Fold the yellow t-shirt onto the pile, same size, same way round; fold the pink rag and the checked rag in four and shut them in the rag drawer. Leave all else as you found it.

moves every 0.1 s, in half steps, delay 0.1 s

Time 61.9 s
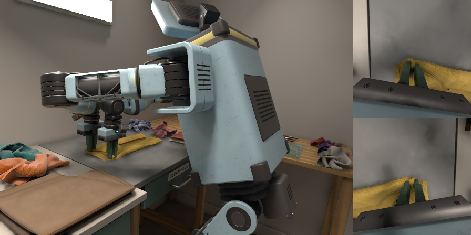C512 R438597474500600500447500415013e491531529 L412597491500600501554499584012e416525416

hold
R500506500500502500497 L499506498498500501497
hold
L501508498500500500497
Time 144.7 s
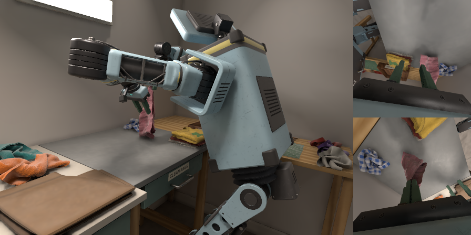C512 R471528552484598490554500416002e536503605 L468552501533582547418500558040e444502399

R502454484499480502500
R504460485499484502500
R504464485500486500500
R504468486500486500500
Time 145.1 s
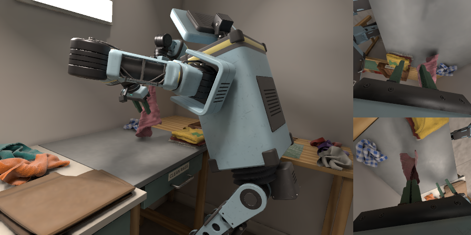C512 R472518549485598487566500425002e535497602 L468552501533582547418500558040e444502399

R503474488499488502500e502474494
R502486494
hold
R500502500
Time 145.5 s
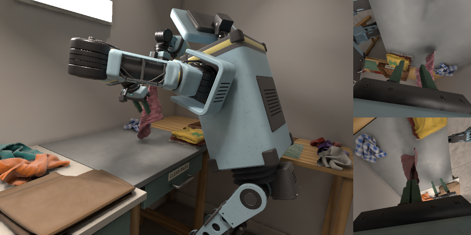C512 R473514547485598486570500429002e534493601 L468552501533582547418500558040e444502399

hold
hold
hold
hold
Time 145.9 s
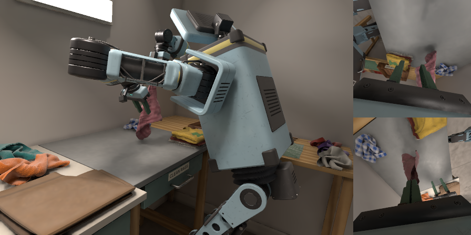C512 R472514547485598486570500429002e534493601 L468552501533582547418500558040e444502399

hold
hold
hold
hold
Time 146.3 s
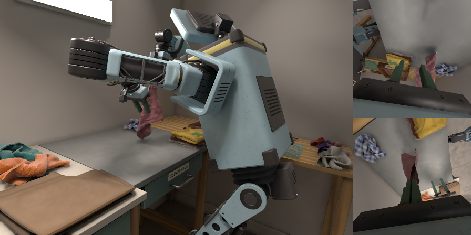C512 R472514547485598486570500429002e534493601 L468552501533582547418500558040e444502399

hold
hold
hold
hold
